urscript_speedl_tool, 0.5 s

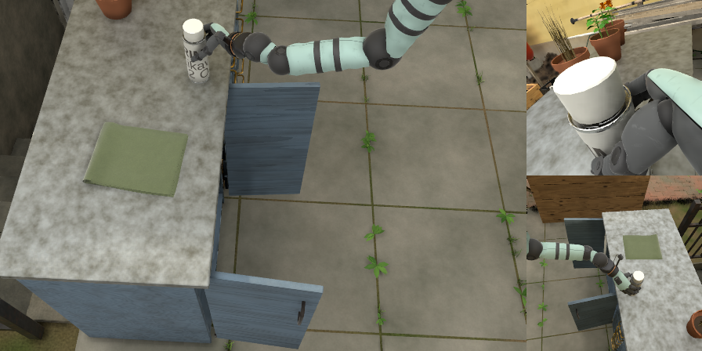R -167 1124 1037, -78 62 -5, -7 0 100, 58, tips 15 8 124, 23 79 125, 5 82 125, -14 79 122, -34 77 109. Base. Camera 2102, 2 87 48, 100 -3 0

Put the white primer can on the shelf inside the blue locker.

speedl(in_tool([0.018, -0.005, -0.031, 0.00, 0.00, 0.00]), a=5)
rq_move(147)
set_thumb([0.001, 0.022, -0.008])
set_index([0.000, -0.017, -0.005])
set_middle([0.000, -0.011, -0.002])
set_ring([0.000, -0.003, -0.001])
set_little([0.000, -0.003, 0.000])
set_base([0.000, 0.000, 0.000])
